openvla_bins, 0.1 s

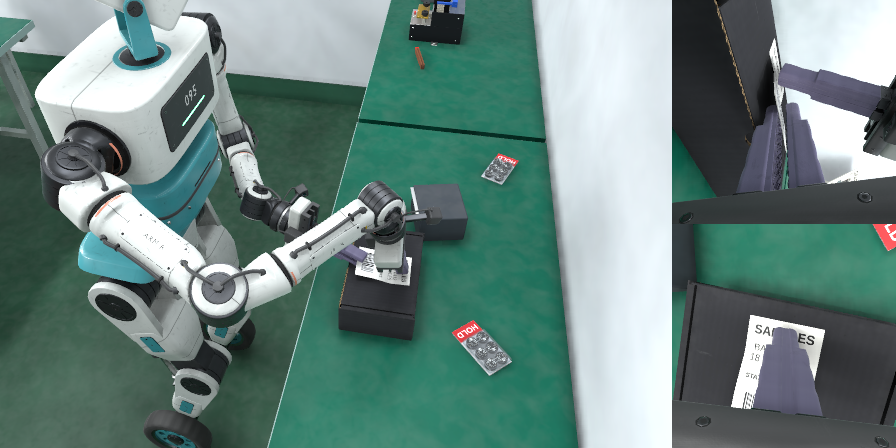R 136 90 1183, 24 48 84, -12 88 -46, 0. L 49 71 1196, 86 45 -23, 16 -67 -73, 6. Base. Camera 1004, 0 -70 -72

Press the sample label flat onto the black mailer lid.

128 128 128 128 128 128 0 127 127 128 128 128 128 27 128 128 128
